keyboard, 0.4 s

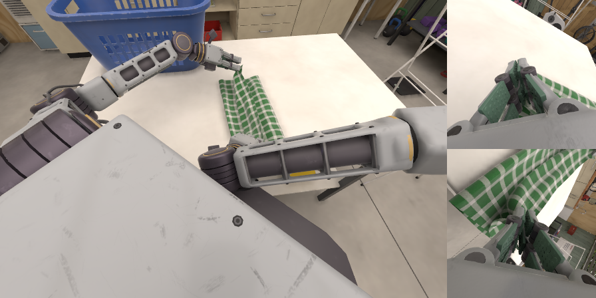R 91 444 304, 42 59 69, 26 -80 54, 3. L 52 434 685, 87 42 24, 46 -59 -66, 2. Camera 533, 0 85 53, 100 0 0

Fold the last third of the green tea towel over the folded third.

R> a17 f27 s3 l3 z2 L> a16 f26 s3 k1 j1 x2
